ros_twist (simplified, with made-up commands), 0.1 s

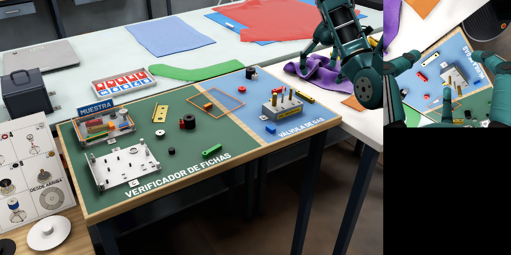R 401 -152 1012, 0 0 -100, -36 93 0, 98, tips 0 -60 153, 49 28 152, -49 28 152. Base. Camera -195 625 1479, 72 -38 -58, -51 -86 -6

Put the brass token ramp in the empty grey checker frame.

twist: {linear: {x: 0.000, y: 0.000, z: 0.000}, angular: {x: 0.00, y: 0.00, z: 0.00}}
gripper: {position: 0.100}
thumb: {thumb_x: 0.000, thumb_y: 0.000, thumb_z: 0.000}
index: {index_x: 0.000, index_y: 0.000, index_z: 0.000}
middle: {middle_x: 0.000, middle_y: 0.000, middle_z: 0.000}
cmd_vel: {linear: {x: 0.000, y: 0.000}, angular: {z: 0.00}}
